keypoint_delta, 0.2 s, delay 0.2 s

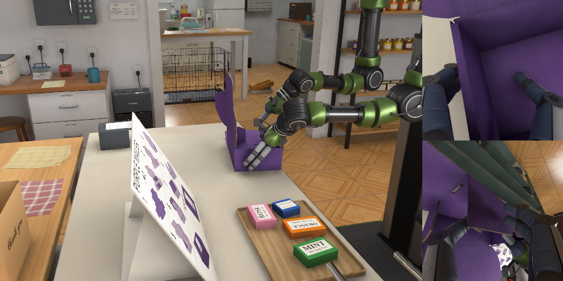R 216 487 1331, -26 81 -52, 87 -4 -49, 41, tips 0 -32 146, 12 26 146, -12 26 147. L 129 519 1159, -62 79 4, 26 15 95, 70, tips 0 44 146, 12 -42 146, -12 -43 147. Base. Camera 545, 0 36 93, 100 1 0

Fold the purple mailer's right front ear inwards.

R510445521500513528447468476t500498500i500504500m500503500 L499512502501505491502499491t500499501i500500500m500500500 B500500500
